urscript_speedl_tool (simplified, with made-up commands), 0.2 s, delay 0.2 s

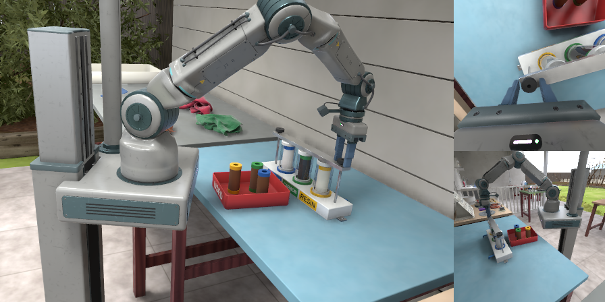R 366 380 1049, -1 100 0, -24 0 97, 42. Base. Camera 557, 3 34 94, 100 -7 0

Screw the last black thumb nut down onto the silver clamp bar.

speedl(in_tool([0.000, 0.000, 0.000, 0.01, 0.00, 0.17]), a=5)
rq_move(193)
set_base([0.000, 0.000, 0.00])
